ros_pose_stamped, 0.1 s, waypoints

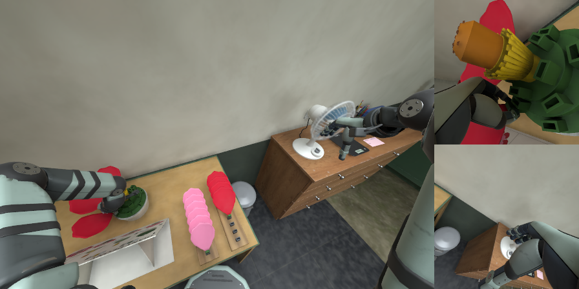R 454 -331 521, 0 0 -100, 100 0 0, 81, tips 13 -10 103, 18 89 104, 3 90 105, -11 90 102. L 371 491 129, -20 9 -98, -40 -92 0, 6, tips 13 -29 104, 12 -56 105, 6 -38 52, -8 -36 47. Base. Camera 136 4 826, 71 2 -71, 3 -100 0
right_pose: {position: {x: 0.4540, y: -0.3307, z: 0.5209}, orientation: {x: -0.707, y: -0.707, z: 0.001, w: 0.000}}
right_gripper: {position: 0.0806}
right_thumb: {thumb_x: 0.0125, thumb_y: -0.0103, thumb_z: 0.1033}
right_index: {index_x: 0.0178, index_y: 0.0890, index_z: 0.1043}
right_middle: {middle_x: 0.0033, middle_y: 0.0896, middle_z: 0.1053}
right_ring: {ring_x: -0.0106, ring_y: 0.0899, ring_z: 0.1022}
left_pose: {position: {x: 0.3713, y: 0.4913, z: 0.1295}, orientation: {x: -0.973, y: 0.204, z: 0.107, w: 0.024}}
left_gripper: {position: 0.0058}
left_thumb: {thumb_x: 0.0127, thumb_y: -0.0289, thumb_z: 0.1038}
left_index: {index_x: 0.0124, index_y: -0.0565, index_z: 0.1050}
left_middle: {middle_x: 0.0058, middle_y: -0.0381, middle_z: 0.0525}
left_ring: {ring_x: -0.0081, ring_y: -0.0355, ring_z: 0.0473}
base: {forward: 0.0000, left: 0.0000, turn_left: 0.000}

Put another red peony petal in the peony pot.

right_pose: {position: {x: 0.4539, y: -0.3307, z: 0.5209}, orientation: {x: -0.707, y: -0.707, z: 0.000, w: 0.000}}
left_pose: {position: {x: 0.3714, y: 0.4917, z: 0.1387}, orientation: {x: -0.972, y: 0.203, z: 0.111, w: 0.028}}
left_gripper: {position: 0.0185}
left_thumb: {thumb_x: 0.0127, thumb_y: -0.0172, thumb_z: 0.1038}
left_index: {index_x: 0.0124, index_y: -0.0650, index_z: 0.1051}
left_middle: {middle_x: 0.0058, middle_y: -0.0366, middle_z: 0.0570}
left_ring: {ring_x: -0.0081, ring_y: -0.0345, ring_z: 0.0503}
base: {forward: 0.0000, left: 0.0004, turn_left: 0.000}
